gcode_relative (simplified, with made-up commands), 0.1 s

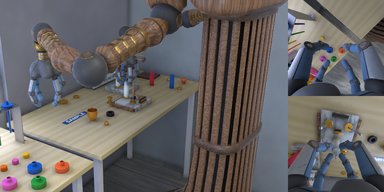R 605 -111 134, -1 -1 -100, 48 88 -1, 36, tips 0 -28 178, 28 0 178, 0 28 178, -28 0 178. L 446 560 268, 0 0 -100, 0 -100 0, 69, tips 0 45 179, 44 0 179, 0 -44 179, -44 0 179. Base. Camera -778 1442 874, 58 -72 -37, -77 -63 2

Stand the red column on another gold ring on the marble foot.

T1 G91 G1 X0.8 Y-4.6 Z17.2 A0.0 B0.0 C0.0 S40.7
T1 M100 (index) 1.2 0.0 0.9
T1 M100 (ring) -1.2 0.0 0.9
T2 G91 G1 X0.0 Y0.0 Z0.0 A0.0 B0.0 C0.0 S69.7
